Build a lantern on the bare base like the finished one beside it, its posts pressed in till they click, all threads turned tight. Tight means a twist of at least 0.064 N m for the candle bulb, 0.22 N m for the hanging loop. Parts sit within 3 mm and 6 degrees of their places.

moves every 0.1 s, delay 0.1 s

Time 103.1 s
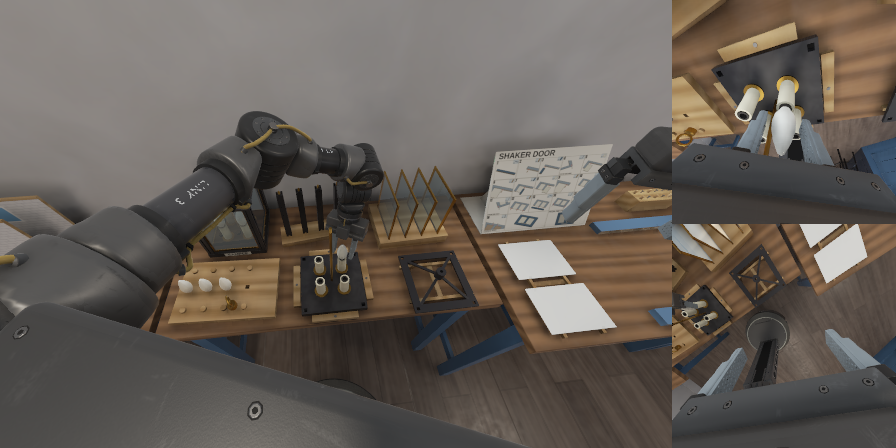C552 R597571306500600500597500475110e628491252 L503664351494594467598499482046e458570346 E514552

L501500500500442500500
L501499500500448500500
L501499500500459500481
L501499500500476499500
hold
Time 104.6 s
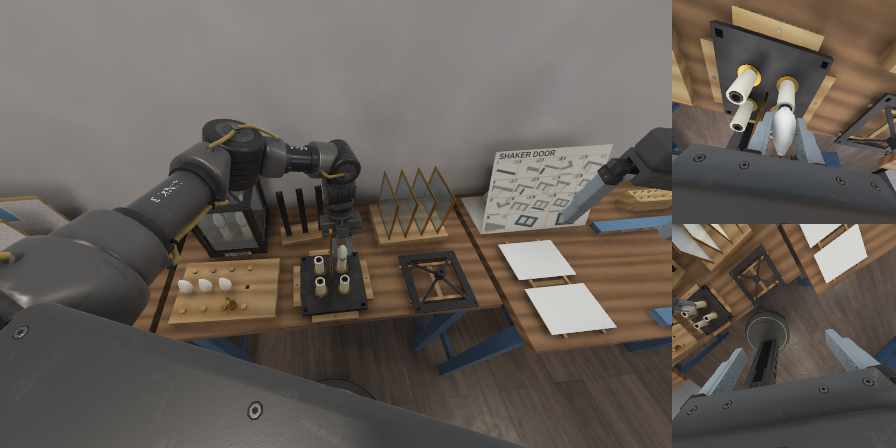C552 R597571306500600500597500475110e628491252 L504664351502594466600499504031e455570346 E514552

L498501500500555500500
L498501501500556500500
L498501501500556500500
L498501501500556500500e521492492
L498501501500555500500e511494496
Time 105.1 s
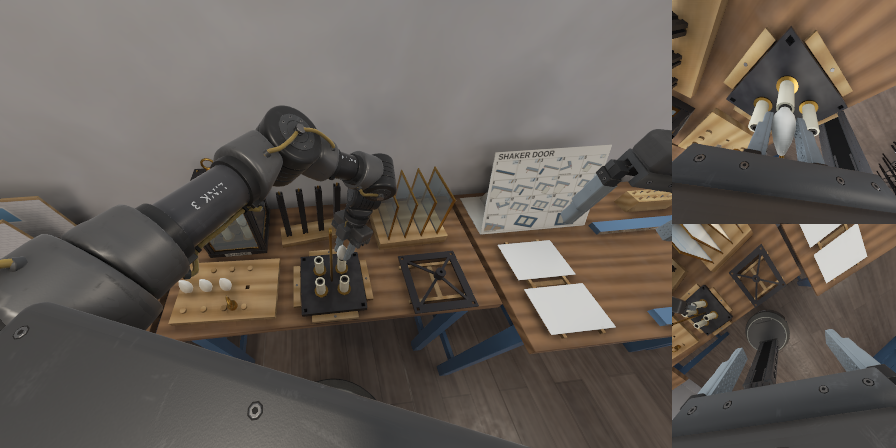C552 R597571306500600500597500475110e628491253 L503665351471594483548499412031e480561339 E514552

L499501502500555500500e503493498
L499501502500554500500e498495502
L499501502500553500500
L499501502500537500500e494493503
L499501502500520500515e493499503
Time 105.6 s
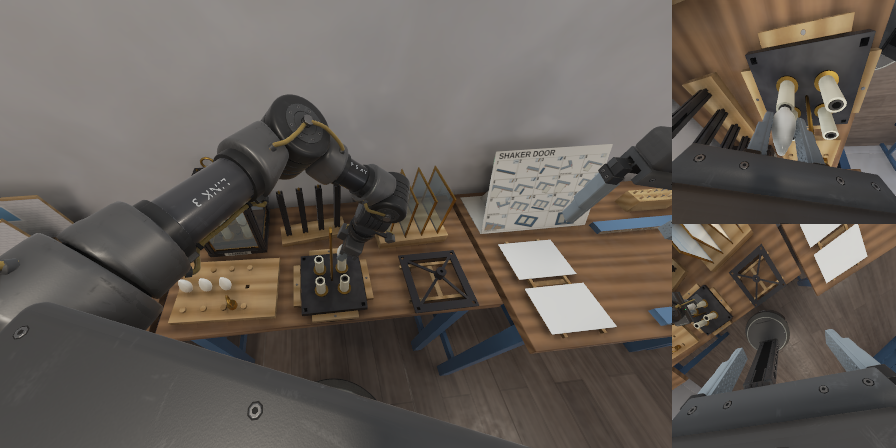C552 R597571306500600500597500475110e628490253 L503664352470594514455499411031e480557340 E514552

L499501502500508500500
hold
hold
hold
L500499499
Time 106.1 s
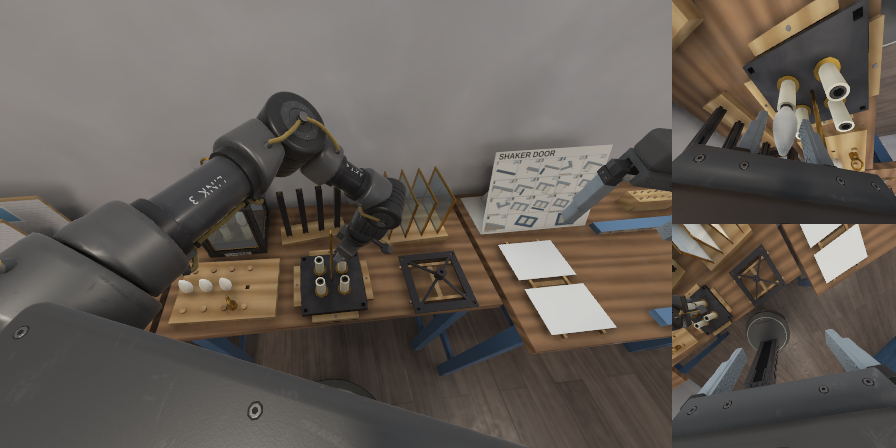C552 R597571306500600500597500475110e628491252 L503665352472594518445499417046e479558340 E514552

hold
hold
L500500500
hold
L500500500500487500500
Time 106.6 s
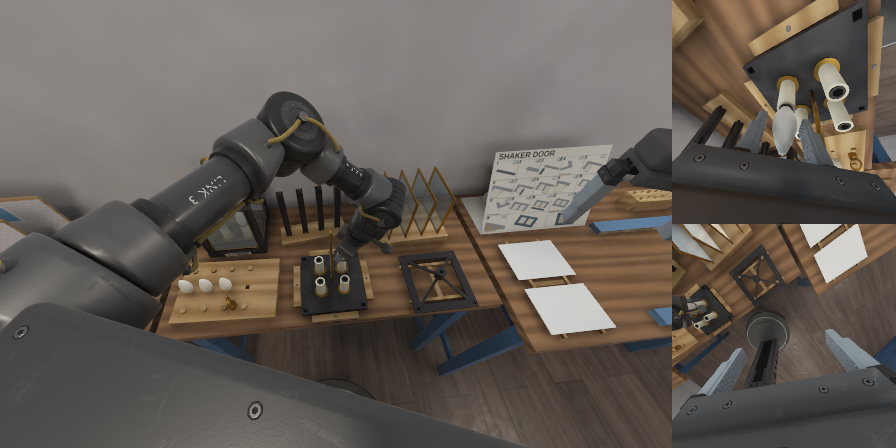C552 R597571306500600500597500475110e628491252 L503665352472594518445499416046e479557340 E514552

L500500499500464500500
L500500499500447500500
L500500498500441500500
L499500498500440500500e495513501
L499501499500440500500e491506503
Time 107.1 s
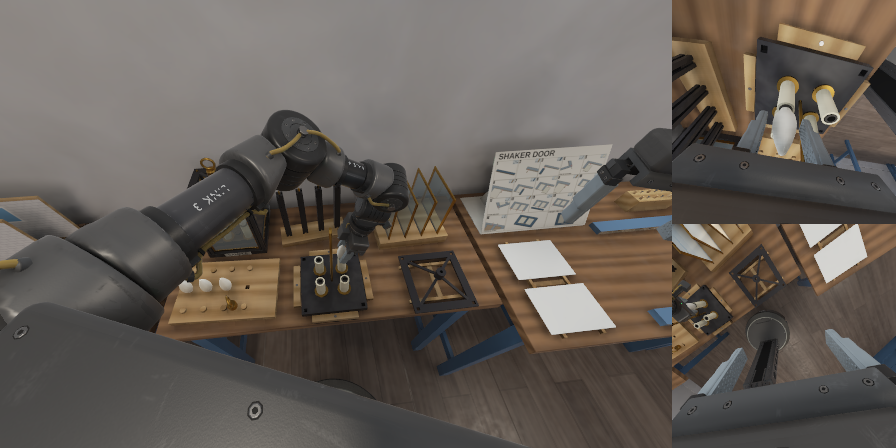C552 R597571306500600500597500475110e628491252 L503665351468594490529499404046e478565339 E514552

L500500499500440500500e483504507
L501500499500440500500
L500500499500440500500e459506514
L500500500500439500500
L501500499500441500500e442511512
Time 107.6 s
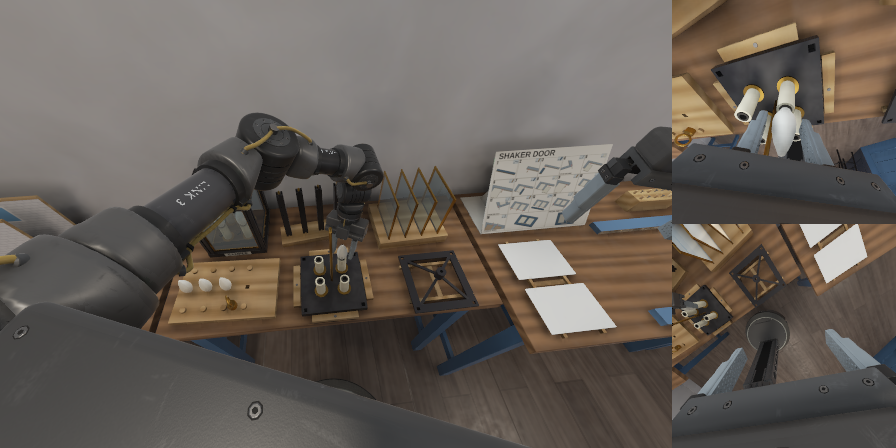C552 R597571306500600500597500475110e628491252 L503665351494594467598499482046e462568345 E514552

L501500499500440500500
L501499500500444500500
L501499501500452500500
L501500500500467500481
L501500500500485500500
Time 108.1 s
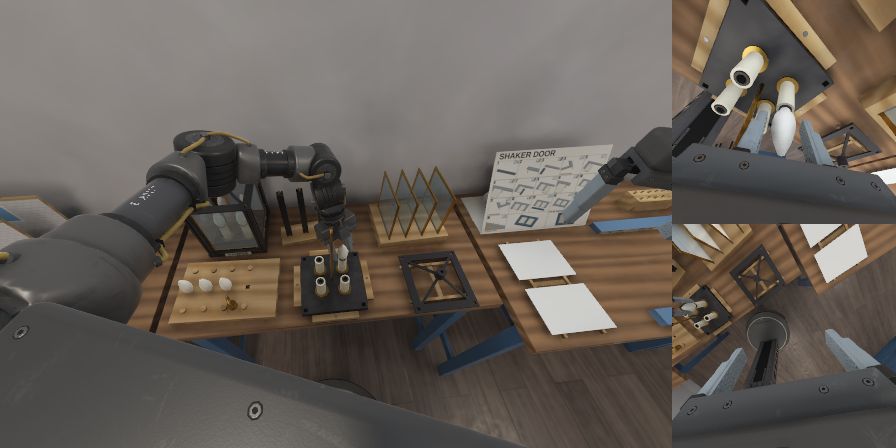C552 R597571306500600500597500475110e629491252 L504664351522594475576500565046e437577347 E514552

L501500500
L501500500500500500500
hold
hold
L500501499500512500495
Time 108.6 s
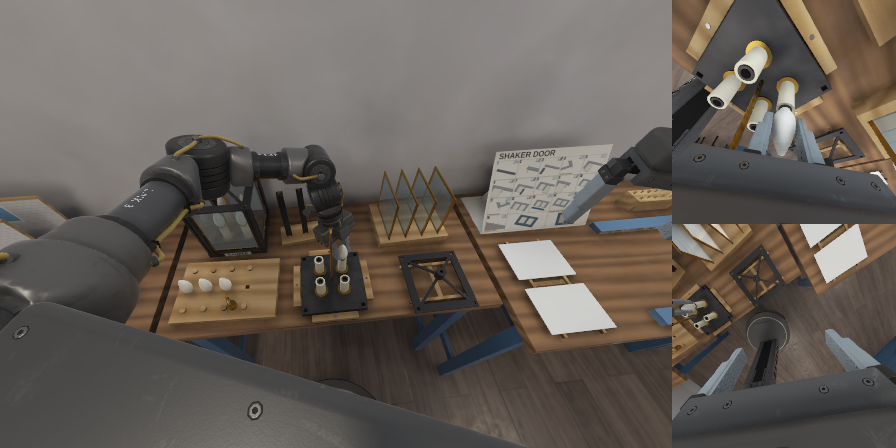C552 R597571306500600500597500475110e628491252 L504664351523594476573499568031e435577347 E514552

L500501499500533500500
L499501499500550500500
L499501499500555500500e556477498
L499501499501555500500
L499501499501556500500
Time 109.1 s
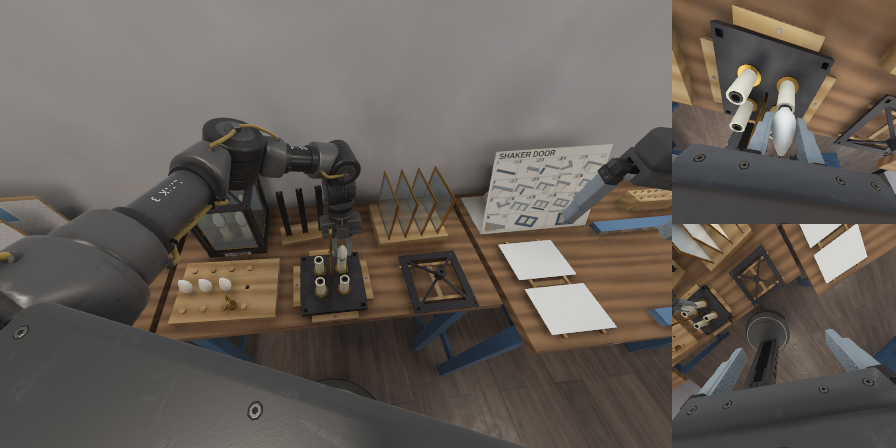C552 R597571306500600500597500475110e628491252 L503664351498594466600499494031e458568346 E514552

L498501500500555500500
L498501500500556500500
L498501501500556500500
L498501501500555500500
L498501501500555500500e514492493
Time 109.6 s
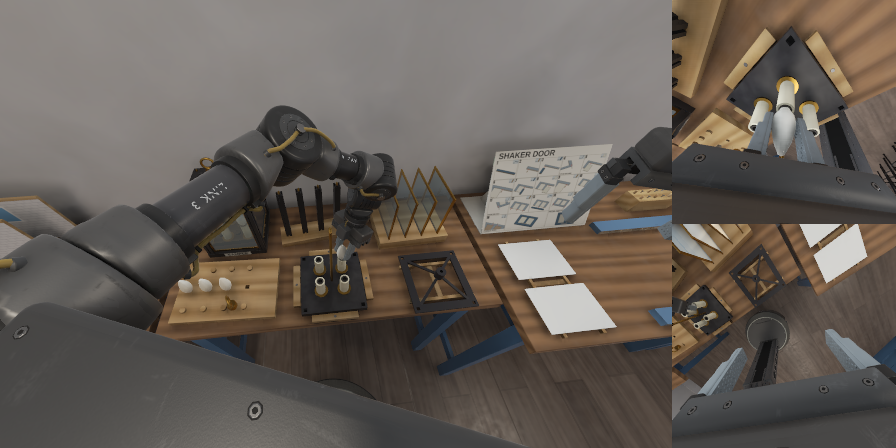C552 R597571306500600500597500475110e628491252 L503665351471594483548499413031e479561339 E514552

L498501502500556500500e506494497
L498501502500554500500e499495501
L499501502500555500500e495493503
L499501502500545500500e490497505
L499500502500528500500
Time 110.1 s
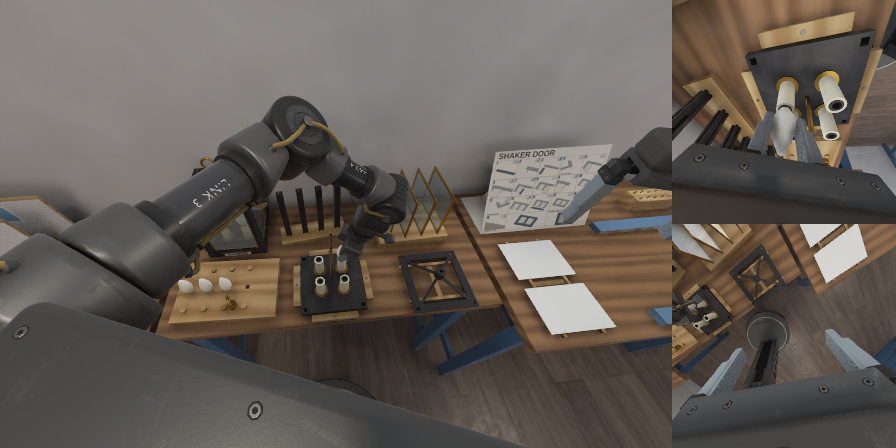C552 R597571306500600500597500475110e628491253 L503665352470594514456500410031e479558340 E514552

L499500502500513500515
L499500502500505500500
hold
hold
L500500499500486500500
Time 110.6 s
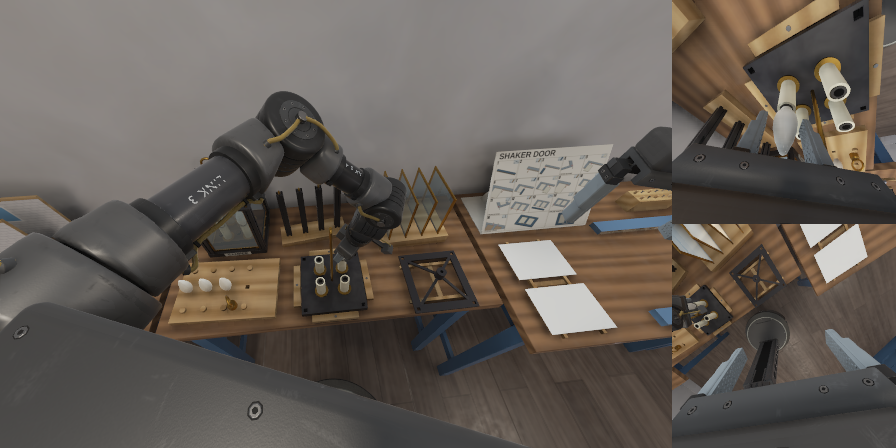C552 R597571306500600500597500475110e628491252 L503665352472594518445500417046e479557340 E514552

L500500498500463500500
L500500499500446500500
L499501499499440500500
L499501499500440500500e497513500
L500500498500440500500e493505503
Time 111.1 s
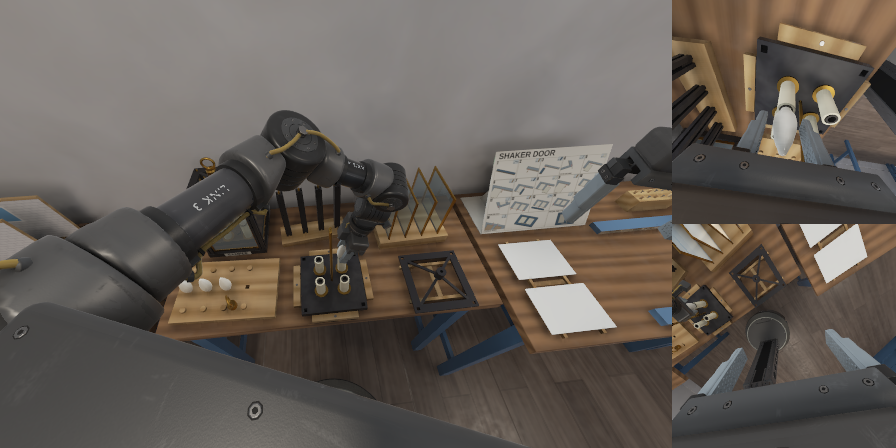C552 R597571306500600500597500475110e628491252 L503665351468594489529499404046e478565339 E514552

L500499498500440500500
L500500498500440500500e470505511
L500500499501440500500
L501500500500440500500e451506515
L501501500500440500500
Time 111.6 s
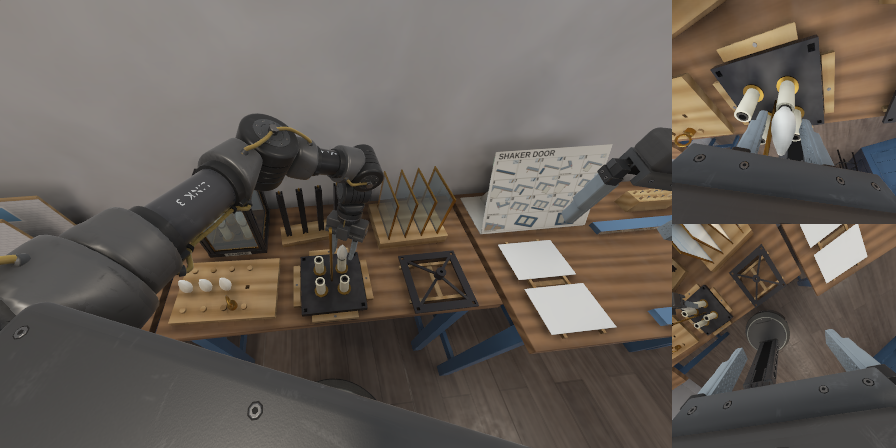C552 R597571306500600500597500475110e628491252 L503665351494594467598500482046e462569345 E514552

L501500500500440500500
L501499500500444499500
L501499500500453499500
L500500500500467500481
L501500500500484500500
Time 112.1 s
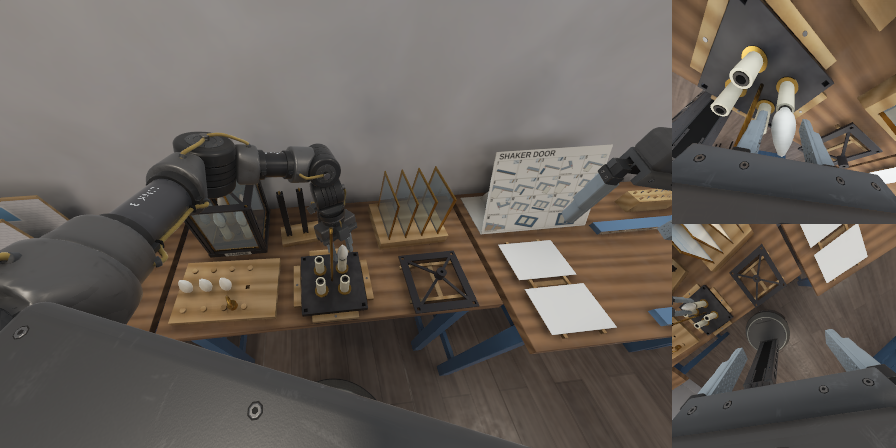C552 R597571306500600500597500475110e629491252 L504665351522594476576499565046e436578347 E514552

hold
hold
hold
hold
L500500500500501500495
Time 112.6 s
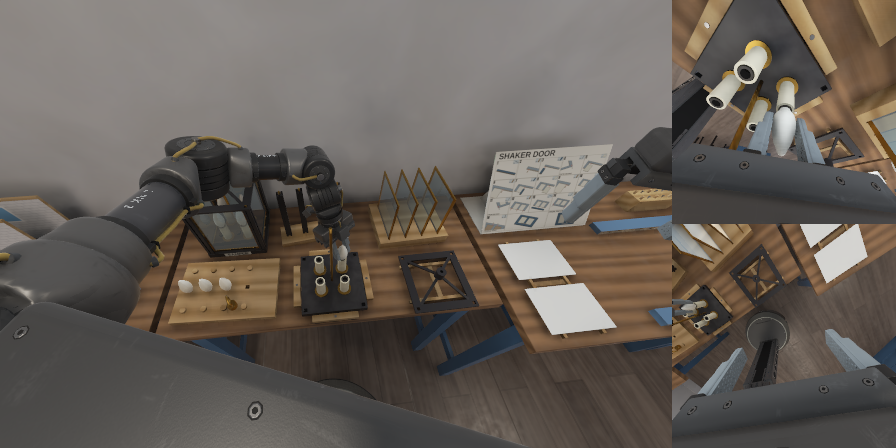C552 R597571306500600500597500475110e628491252 L504665351523594477573499568031e435578346 E514552

hold
hold
L500501499500522500500e523488504
L499501499500544500500
L499501499500554501500
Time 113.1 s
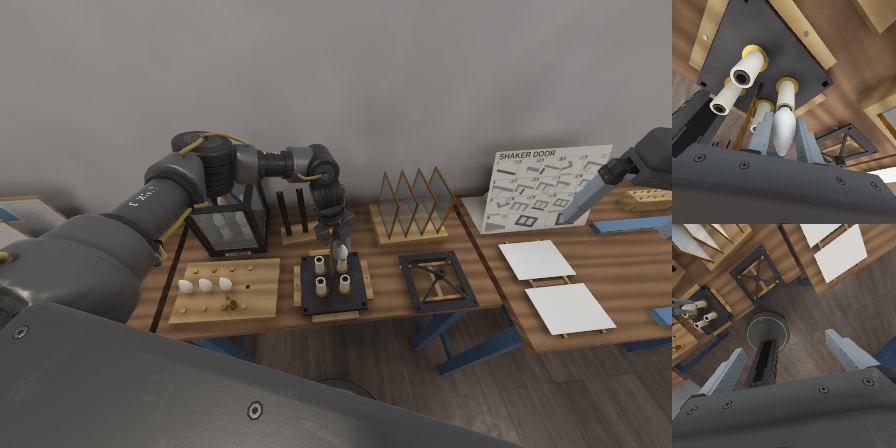C552 R597571306500600500597500475110e629491252 L504665351515594470590499543031e444574347 E514552

L499501499500555501500
L499501499501555500500
L498501500501554500500
L498501500501555500500
L498501500500555500500
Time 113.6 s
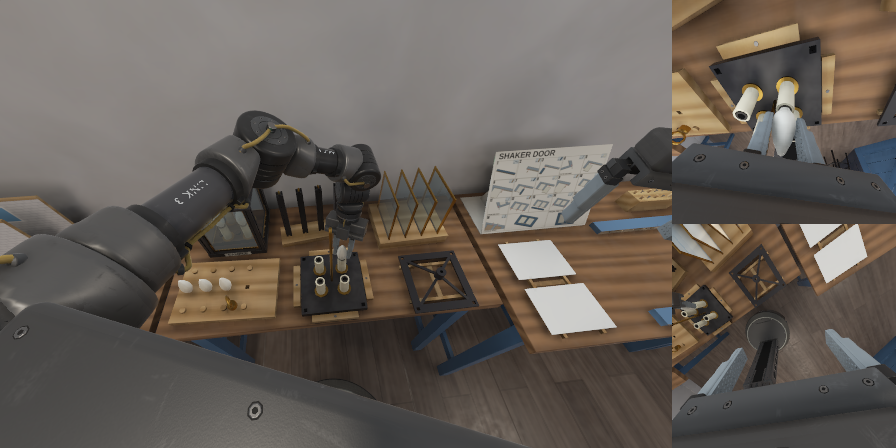C552 R597571306500600500597500475110e628491252 L503665351483594472585499447031e471565342 E514552

L498500501500555500500
L498500501500555500500e521487491
L498500501500555500500e513491495
L498500502500554500500e504495499
L499500502500555500500
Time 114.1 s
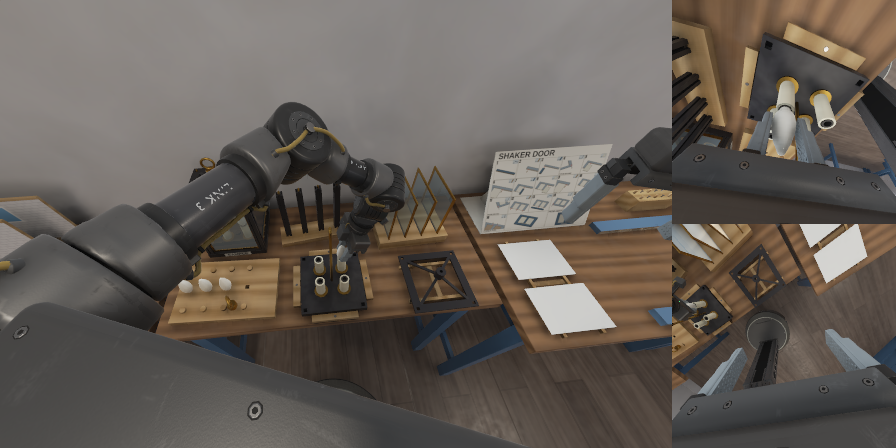C552 R597571306500600500597500475110e628491252 L503665351467594498503499400032e481560339 E514552

L500500502500553500500e494495504
L500500502500539500500
L501500501499522500500
L500500501499510500500
hold
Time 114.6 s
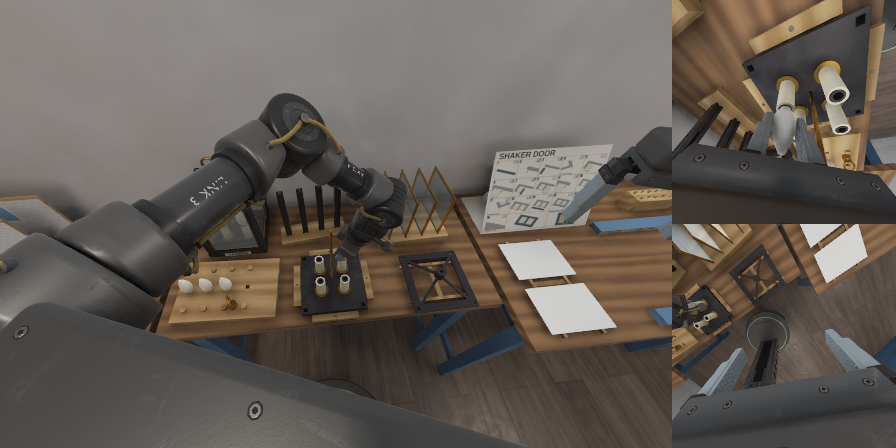C552 R597571306500600500597500475110e628491252 L503665352471594517448499414031e480558340 E514552

hold
hold
L500500501500501500515
hold
hold
hold
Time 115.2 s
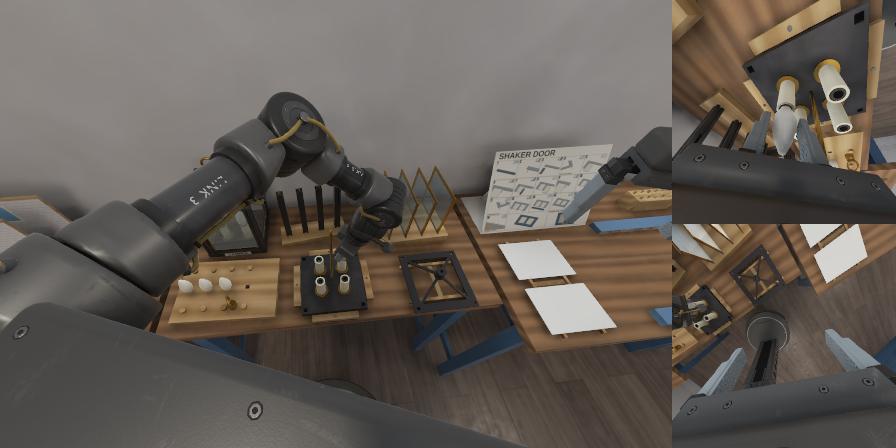C552 R597571306500600500597500475110e628491252 L503665352471594517447499415046e479557340 E514552

L500498499
L500491499
L500481500
L500470500
L500460501500498500500
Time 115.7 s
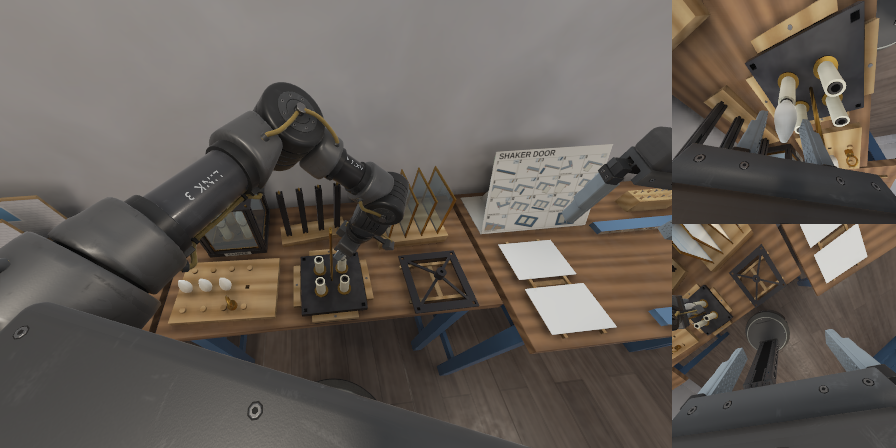C552 R597571306500600500597500475110e628491252 L503659352471594517447499415046e479554340 E514552

L500450507500491500500
L501443513500483500500e496456497
L501439518500476500500e500455493
L498441519500472500500e499457491
L482450514499468500500e487461495
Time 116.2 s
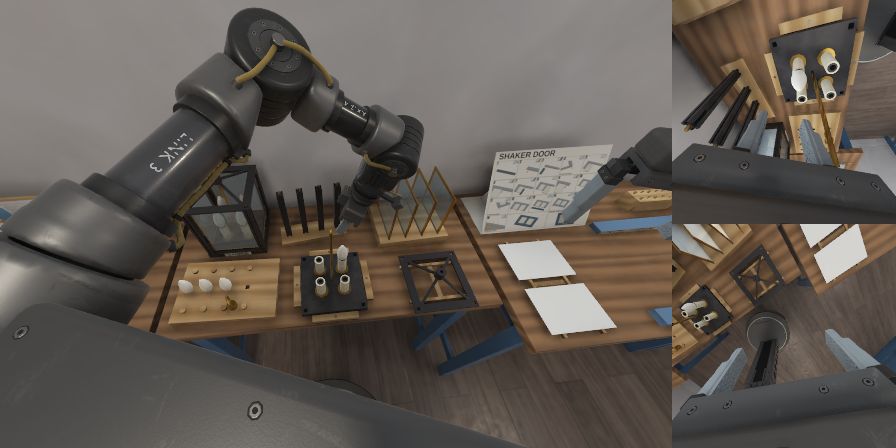C552 R597571306500600500597500475110e628491252 L503629359468594508477500403046e476530339 E514552

L462462507500465500500e469468503
L446485497500463500500e450486514
L439503489500462500500e437502519
L439515485499460500500e431512518
L441520483499459500500
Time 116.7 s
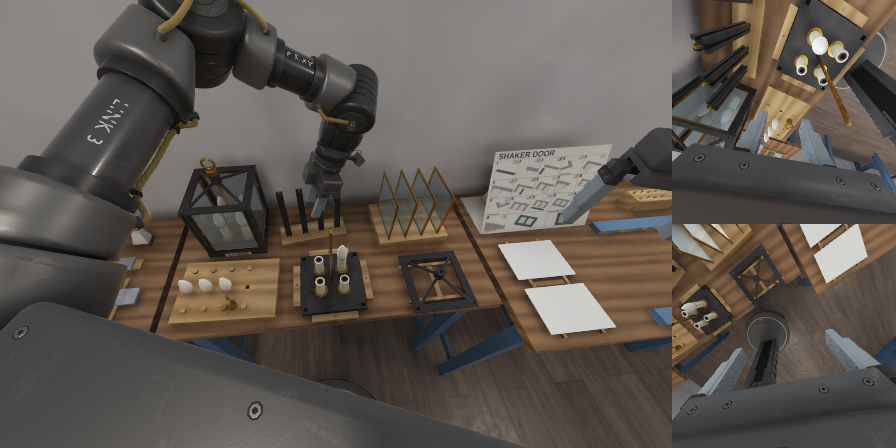C552 R597571306500600500597500475110e629491252 L478622357471595485543500410046e450524345 E514552

L446521482500459500500
L448521481500459501500
L447522481500458501500
L446523482500458500500
L446523484500459500500
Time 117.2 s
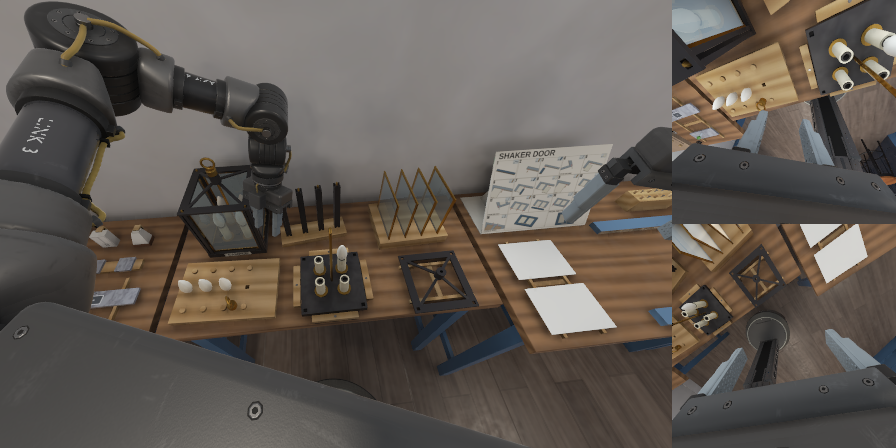C552 R597571306500600500597500475110e628491252 L449634347489594469593500464046e409537345 E514552

L446524485500460500500
L446526486500461500500
L446527486500462500500
L446529487500464500500
L447530488500467501500
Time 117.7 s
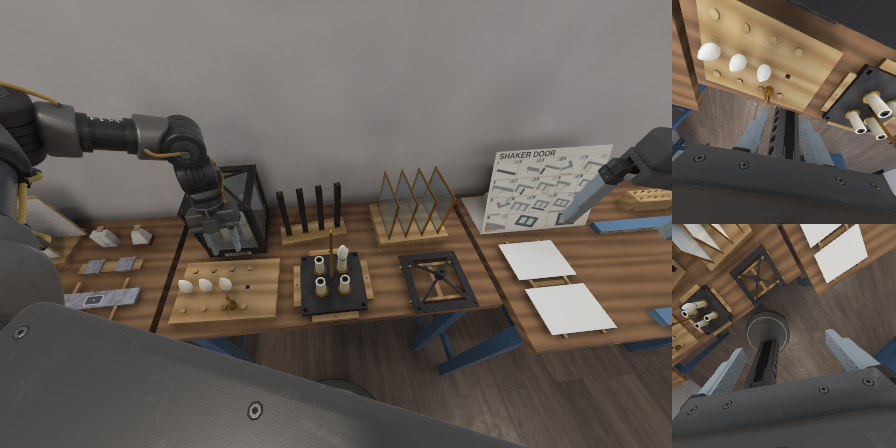C552 R597571306500600500597500475110e628491252 L421648340511594469594500533046e374549327 E514552

L450530489500472501500
L453531490501475500500
L464531489501481500500
L477529489500486501500
L490526494500493501500
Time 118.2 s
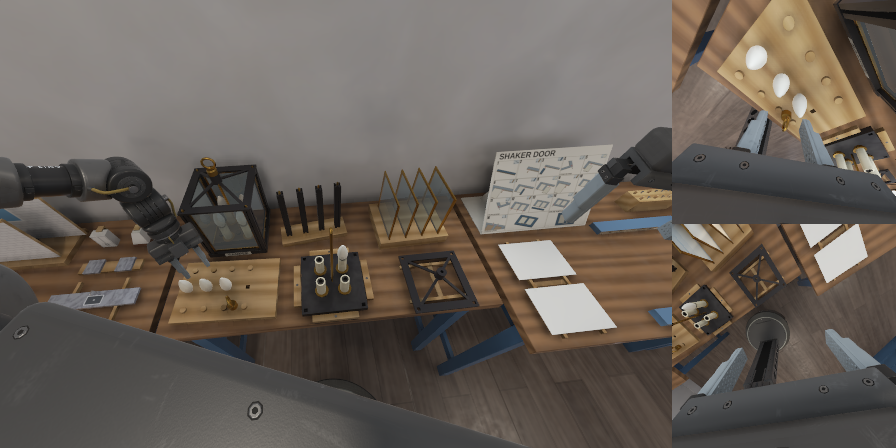C552 R597571306500600500597500475110e629491252 L400664335522594476573500568046e361558311 E514552

L497523498
L501514500
hold
L500500500
hold
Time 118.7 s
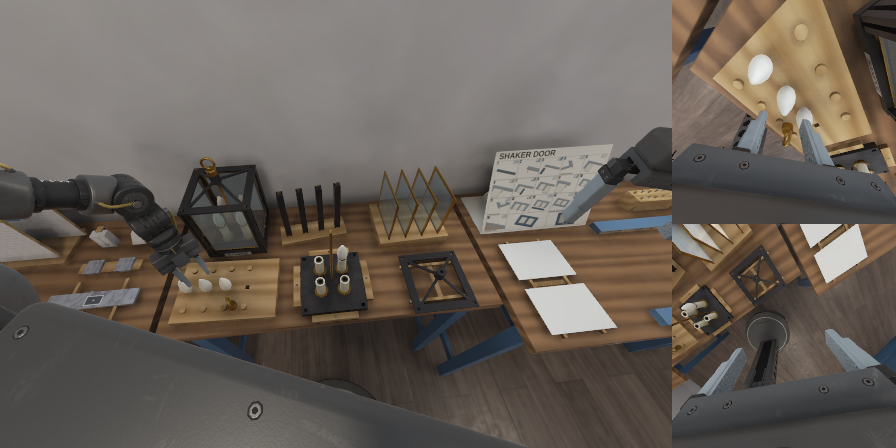C552 R597571306500600500597500475110e628491252 L399670334522595476572500569046e361561312 E514552

hold
L500513500
L500526501
L500533500
L500531501
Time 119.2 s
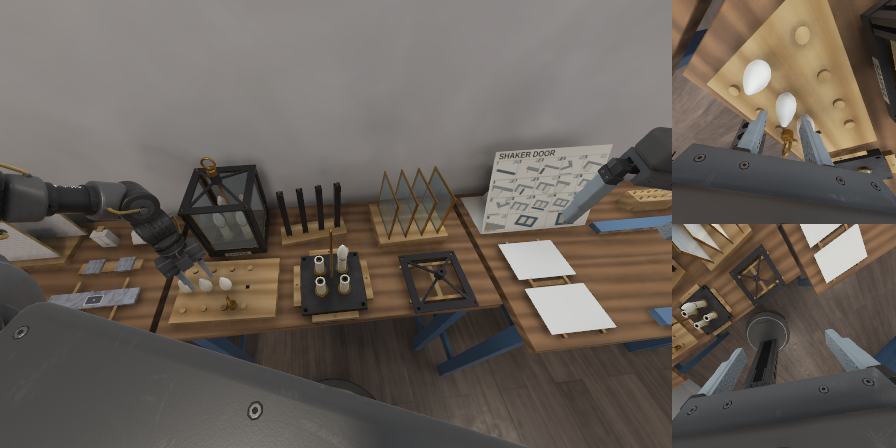C552 R597571306500600500597500475110e628491252 L399677334522595476572500569046e363563314 E514552

L499522500
L500510500
L500503499
hold
hold
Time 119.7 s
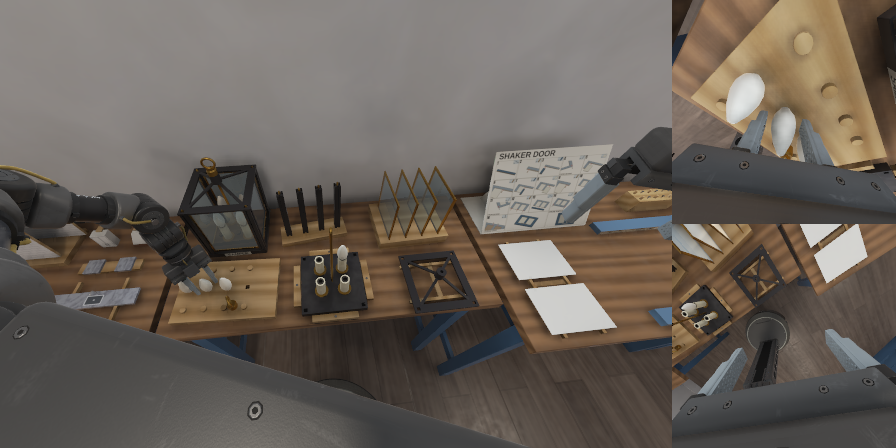C552 R597571306500600500597500475110e628491252 L399685334522595476572500569046e366569317 E514552

L500500501500500500481
hold
L500500500
hold
hold
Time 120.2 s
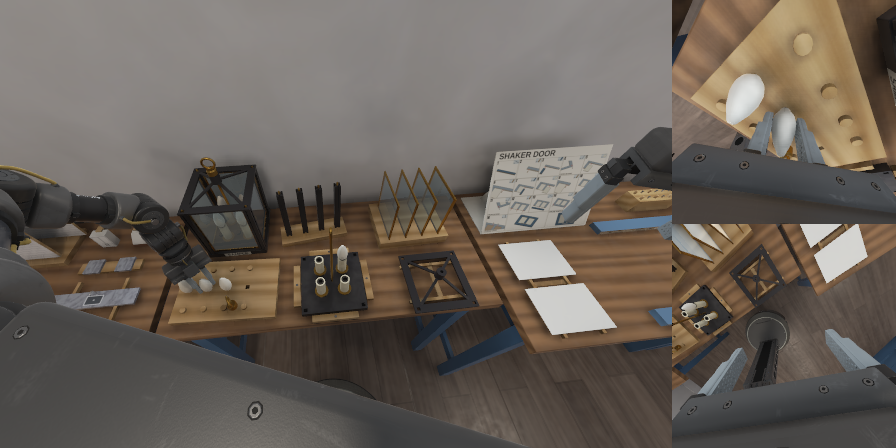C552 R597571306500600500597500475110e628491252 L399685334522595476572500569031e366569317 E514552

hold
L500500500500499500495
hold
hold
L500485500
L502470498500502500500
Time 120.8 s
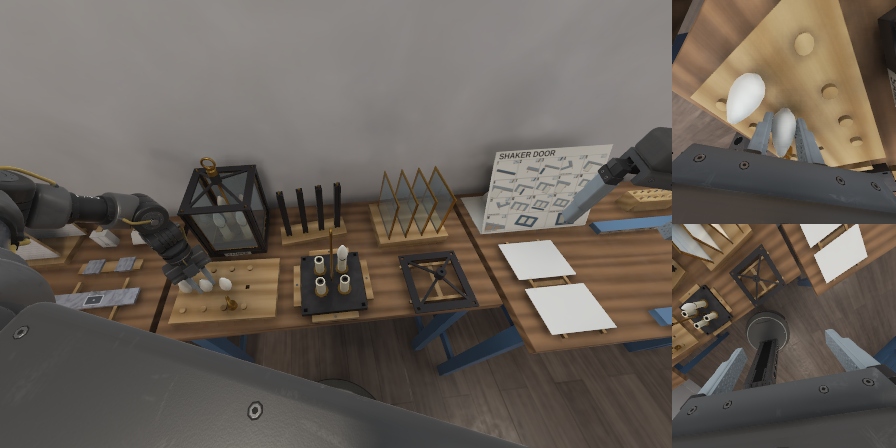C552 R597571306500600500597500475110e628491252 L399683334523595477571500570031e365568316 E514552

L514464489500506500500
L528465479500512499500
L541467475500516500500
L549469474499519500500
L553471475499522500500e522491527
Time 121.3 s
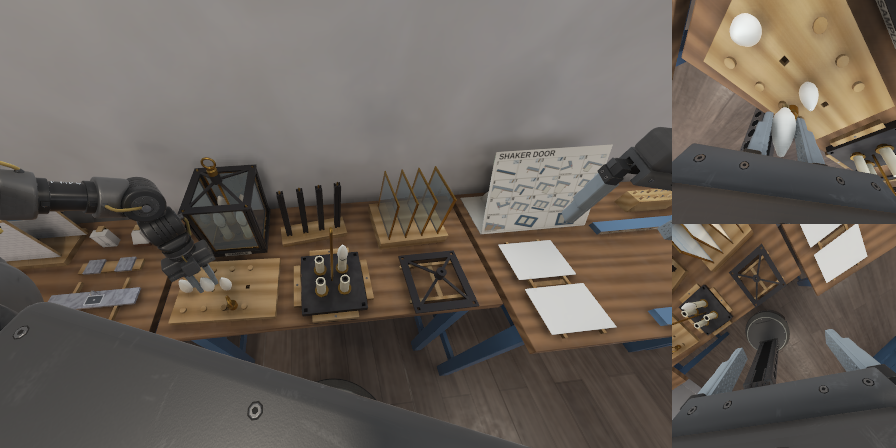C552 R597571306500600500597500475110e628491252 L414665325517595473585500553031e364561316 E514552

L554472476499524499500e531492534
L554473479499525500500e541492540
L555473482500526500500e550491543
L556473487500528500500e562490545
L558474492499528499500e571486543
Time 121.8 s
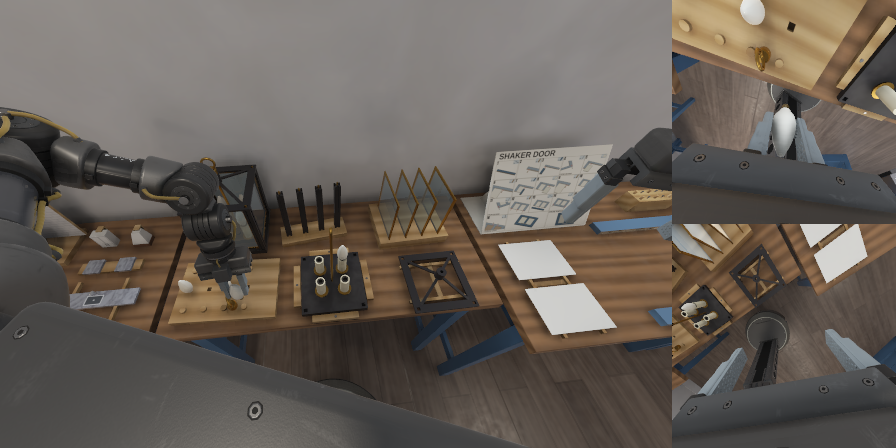C552 R597571306500600500597500475110e628491252 L442651314503595468600500509031e387555336 E514552

L560475498499528499500
L559477503500528500500
L559479508500528500500
L559480513500527499500
L558481517500525499500e576475503
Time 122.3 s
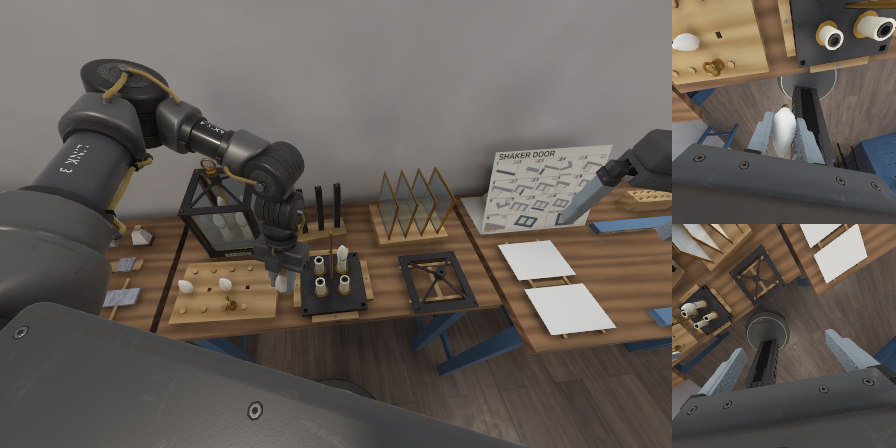C552 R597572306500600500597500475110e628491252 L473639317487595470591499459031e428547349 E514552

L557483520500524500500e576467496
L558486523500522500500e573472490
L558491524500520499500e567484486
L551507524500517499500
L540524523500514499500
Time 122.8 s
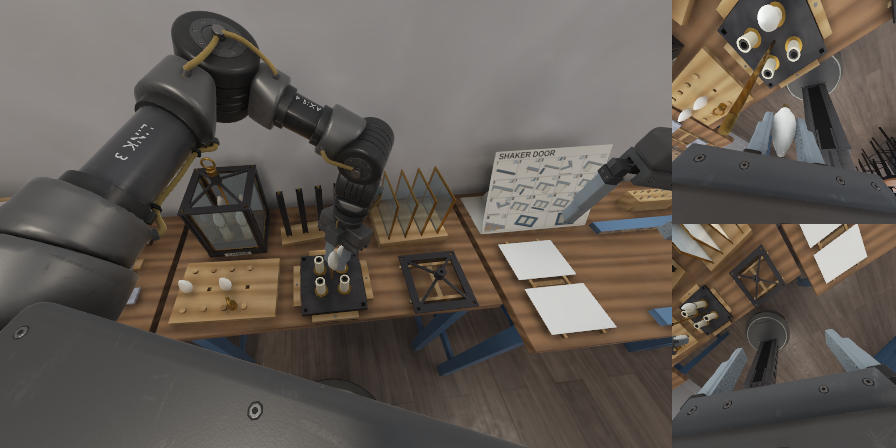C552 R597571306500600500597500475110e628491252 L503634328477594476569498427031e465537344 E514552

L517539516501508500500
L497547509
L488546504
L489537502500500499500
L494526501
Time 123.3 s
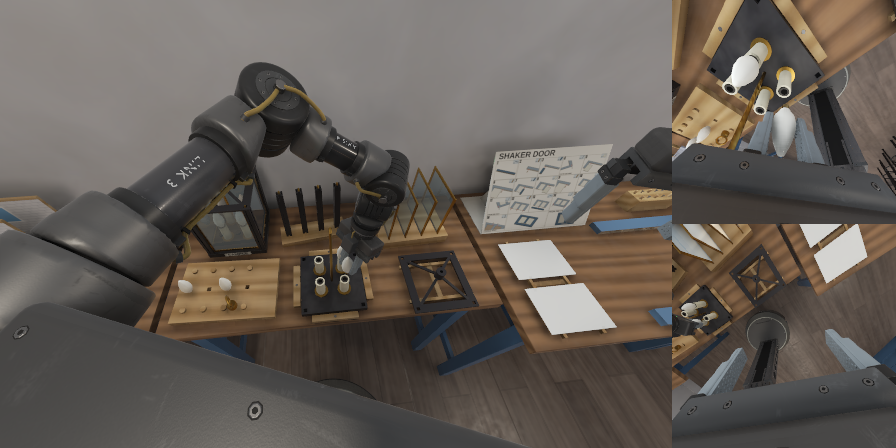C552 R597571306500600500597500475110e628491252 L506655333476594478563498422031e474552342 E514552

L499518500
L501510499
L500505500
L499502500
hold
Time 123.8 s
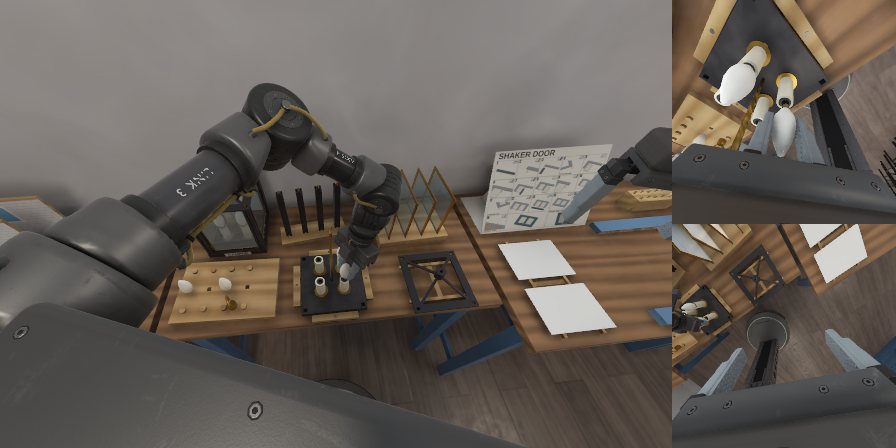C552 R597571306500600500597500475110e628491252 L505660333476595478563498422031e473556342 E514552

hold
L500500500
hold
L500501500
L500502500500500501500
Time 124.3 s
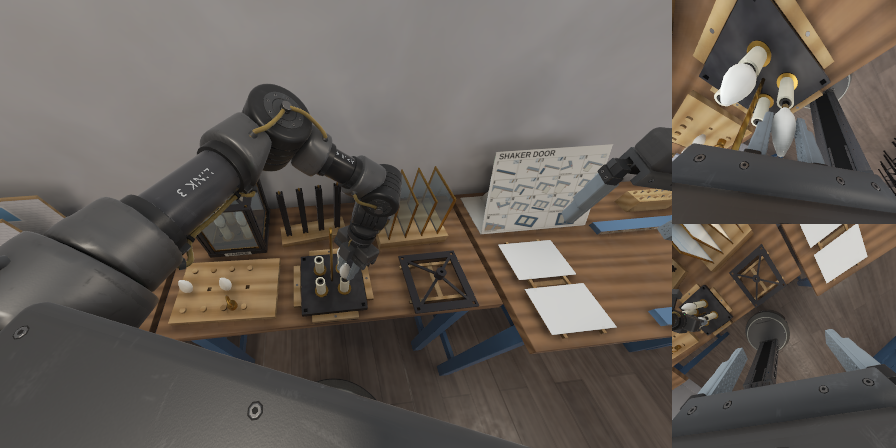C552 R597571306500600500597500475110e628491252 L505661333476595478563498422031e474556342 E514552

L499504500
L499505499
L500505500
hold
L500500500
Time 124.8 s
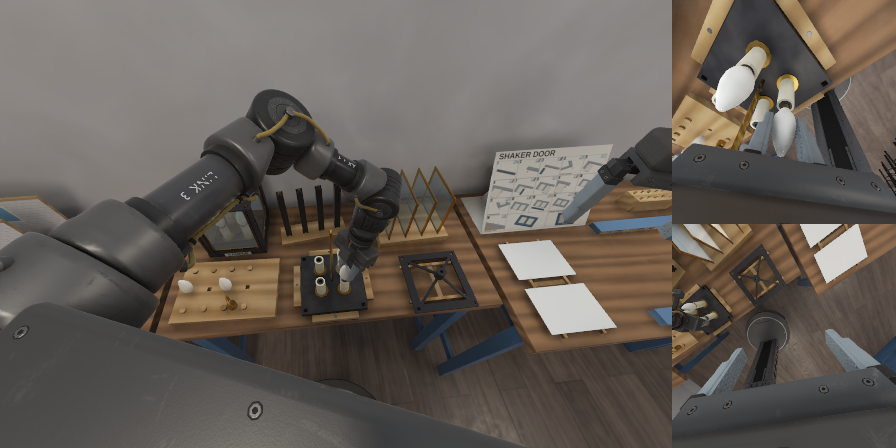C552 R597571306500600500597500475110e628491252 L505663333475594478563499422031e475558342 E514552

hold
hold
L500502500
L500504500500504500500
L500503500500524500500e513502494
L499502501500545500500e521498490
